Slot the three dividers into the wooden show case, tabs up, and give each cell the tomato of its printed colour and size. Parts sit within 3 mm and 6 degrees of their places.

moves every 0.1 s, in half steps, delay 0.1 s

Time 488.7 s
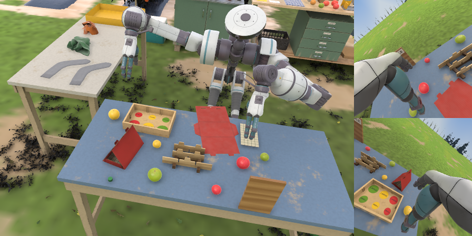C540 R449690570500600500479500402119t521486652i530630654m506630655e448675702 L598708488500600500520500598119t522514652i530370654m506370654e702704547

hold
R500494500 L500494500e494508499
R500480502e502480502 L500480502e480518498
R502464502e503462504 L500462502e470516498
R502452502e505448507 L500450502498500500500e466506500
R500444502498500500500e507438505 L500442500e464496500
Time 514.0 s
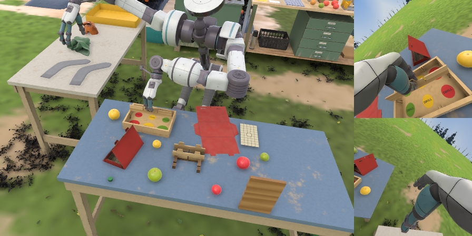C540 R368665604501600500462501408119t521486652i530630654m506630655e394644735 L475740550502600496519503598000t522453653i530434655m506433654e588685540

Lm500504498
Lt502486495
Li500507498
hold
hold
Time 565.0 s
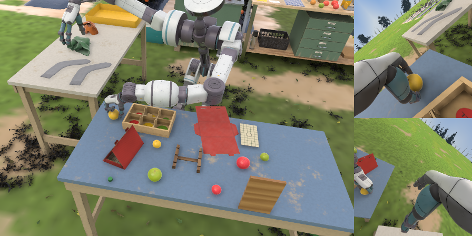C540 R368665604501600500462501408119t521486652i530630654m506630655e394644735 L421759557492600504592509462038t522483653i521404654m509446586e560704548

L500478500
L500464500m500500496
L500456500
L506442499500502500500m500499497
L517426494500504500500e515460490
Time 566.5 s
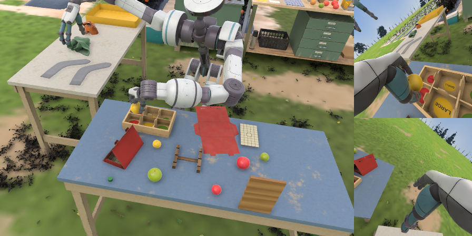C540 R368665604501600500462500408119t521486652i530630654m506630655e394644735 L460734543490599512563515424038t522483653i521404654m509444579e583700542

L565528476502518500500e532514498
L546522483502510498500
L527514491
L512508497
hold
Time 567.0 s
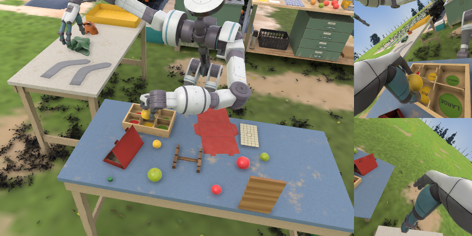C540 R368665604501600500462501408119t521486652i530630654m506630655e394644735 L473739538491599514554517417038t522483653i521404654m509444579e592704542

hold
hold
hold
L500516504
L499536506
L499550506
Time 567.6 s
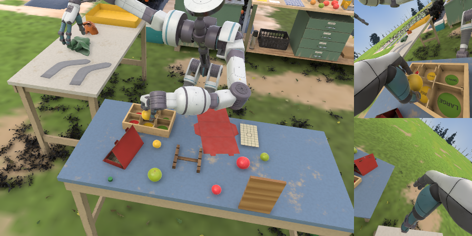C540 R368665604501600500462501408119t521486652i530630654m506630655e394644735 L474742539491599514554517417038t522483653i521404654m509444579e592705542

L500550502498500500500e503520504
L500542500e503516504
L500528500e502510502
L500514502e502508502
Le502502500
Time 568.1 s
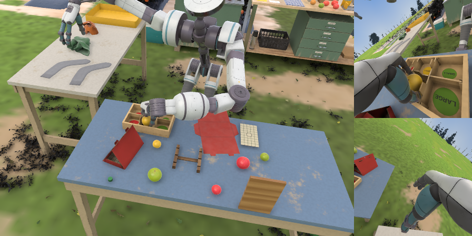C540 R368665604501600500462501408119t521486652i530630654m506630655e394644735 L473753539492599514554516417038t522483653i521404654m509444579e593711543

hold
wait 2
L500500500t500496500i500504500
Lt501500500i500501500
L500498500t500501500i500499500
L500492500
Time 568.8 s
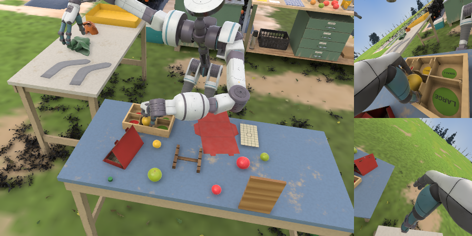C540 R368665604501600500462501408119t521486652i530630654m506630655e394644735 L473753539492599514554516417039t522483653i521403655m509444579e593711543

L500486500
L500484500i500499500m500501502
L500486500i500499500
hold
hold
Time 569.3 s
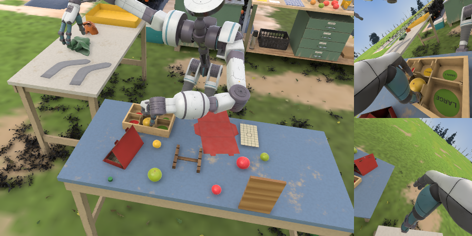C540 R368665604501600500462501408119t521486652i530630654m506630655e394644735 L473750539492599514554516417040t522484653i521402654m509445581e593709543

hold
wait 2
L500504500496500498500t499496500i500503500m500501512
L502508500494500497500t499495500i500505500
L502508500493500495500t500499500m500500509
L500510498491500495500t500501500i500505500
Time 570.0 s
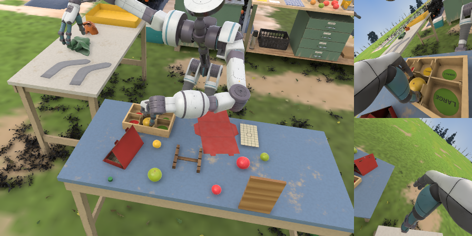C540 R368665604501600500462501408119t521486652i530630654m506630655e394644735 L474751539493599511554513417035t521481653i521406654m509446592e593709542

L500510500493500495500i501505500
L500508500493498495500
L500504500t500499500i500500501
Lt500495500i500503500m500500499
Lt501493500i501506499m500500496
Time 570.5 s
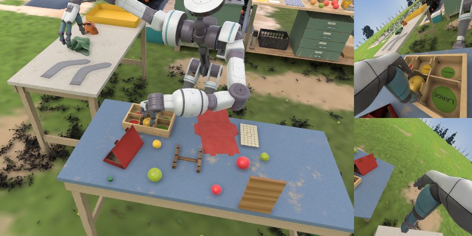C540 R368665604501600500462501408119t521486652i530630654m506630655e394644735 L474753539497600505555506417034t521482653i522408655m509446592e592707542

Lt501493500
Lt501492499i501508498m500500496
Lm500500496
Li500508499m500500496
Lm500500496
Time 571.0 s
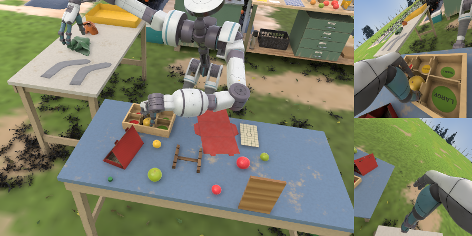C540 R368665604501600500462501408119t521486652i530630654m506630655e394644735 L474753539497600505555506417032t521480653i522410654m509446586e592707542

hold
Lm500500496
hold
L498500498
L496500498m500499498e494492499
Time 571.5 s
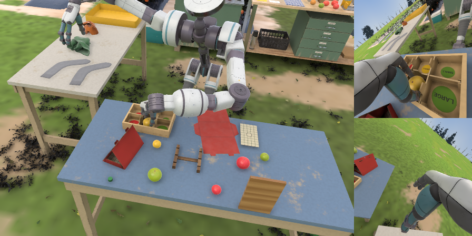C540 R368665604501600500462501408119t521486652i530630654m506630655e394644735 L474753539497600505555506417031t521479653i522410655m509446581e592707542

hold
L498502500
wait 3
Lt500496500i501503500
Lt500501500i500501500
Li500499500
hold
Lt500501500i500499500
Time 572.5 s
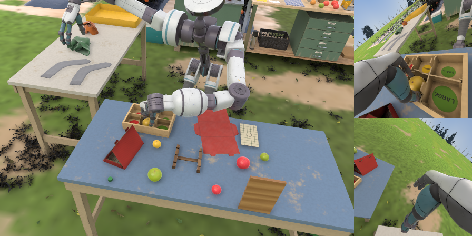C540 R368665604501600500462501408119t521486652i530630654m506630655e394644735 L473753539497600505555506417034t521482653i522409655m509445579e592706542

hold
L500498500
L500492500
L500488500
L500484500i500499500m500500501
L500488500t500498500i499497500m500501506
L498494500t500497500m500502509
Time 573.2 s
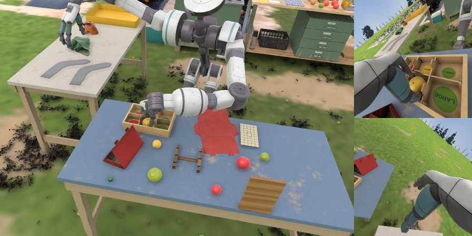C540 R368665604501600500462501408119t521486652i530630654m506630655e394644735 L473750539497600505555506417036t521482653i522408655m509445580e592705542

Lt500497500i500498500m500501509
Lm500499507
hold
Lt500499500m500499503
hold
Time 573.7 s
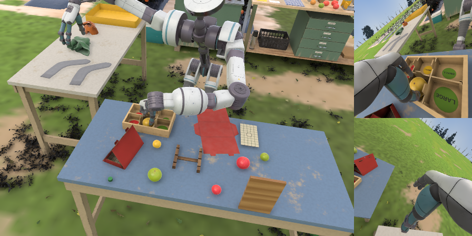C540 R368665604501600500462501408119t521486652i530630654m506630655e394644735 L473750539497600505555506417034t521479653i522406655m509445592e591705542

hold
L500476500
L502450498
L507426491500494500500e511460493
L514418482500486500500e521450490
L532432453500476500500
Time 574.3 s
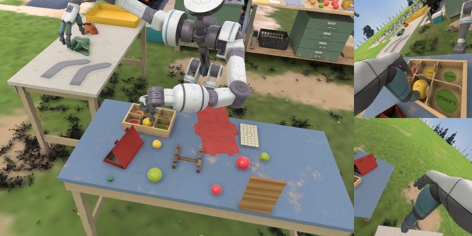C540 R368665604501600500462501408119t521486652i530630654m506630655e394644735 L474741538497600505556506418034t521479653i522405655m509445593e592701541

L549460431500470500500
L558486416502466500500
L557500416502464502500e564494502
L550506419500462502500
L540504422498462500500
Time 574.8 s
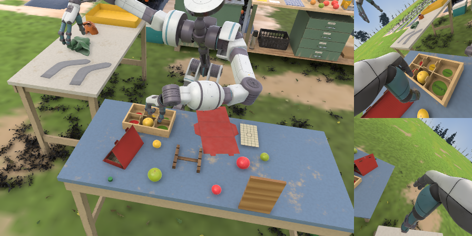C540 R368665604501600500462501408119t521486652i530630654m506630655e394645735 L487731518495600504579507439034t521479653i522405655m509445593e610695540

L532506421500462500500
L522506418500462502500
L514508419498462502500e518494502
L506506418498462500500e506488501
L496504417498462500500e488488497
